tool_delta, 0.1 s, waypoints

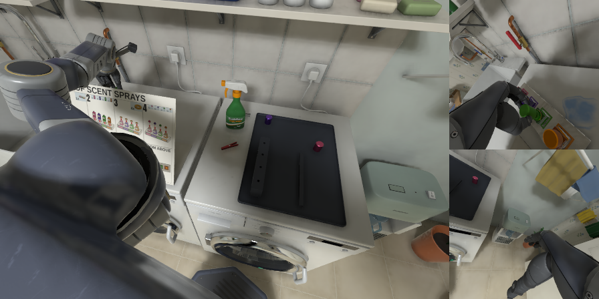R 463 419 -48, 0 100 0, 63 0 78, 96, tips 15 -12 123, 21 106 124, 4 106 125, -13 107 122, -28 104 102. L -436 483 695, 0 100 0, 68 0 -74, 19, tips 14 -29 124, 24 -63 125, 4 -63 125, -11 -43 56, -22 -42 50. Base. Head 39 52. Camera 624, 0 79 62, 100 0 0

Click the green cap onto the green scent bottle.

R500500500500500500500t500500500 L500499513500499502485t504467486i497519493m501519491r500500500l501501502 B500499500 E499500
